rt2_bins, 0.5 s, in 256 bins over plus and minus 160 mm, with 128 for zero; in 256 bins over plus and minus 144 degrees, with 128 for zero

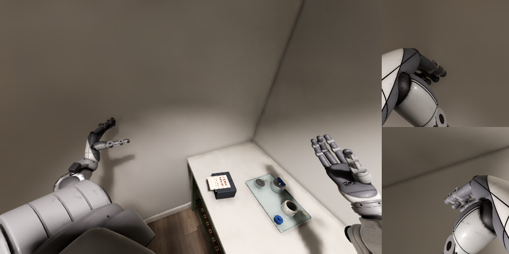R 592 -128 491, 15 67 73, 91 20 -37, 104, tips 9 -10 133, 25 112 135, 7 113 135, -11 113 131. L 286 557 422, 99 -15 6, -11 -93 -36, 104, tips 9 10 133, 25 -112 135, 6 -113 135, -11 -113 131. Base. Camera 123 52 752, 65 48 -58, 59 -80 0

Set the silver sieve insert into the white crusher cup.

0 162 67 113 169 152 147 0 128 128 128 128 128 128 128 128 128 128 128 128 128 128 128 128 128 128 0 128 128 128 128 128 128 128 128 128 128 128 128 128 128 128
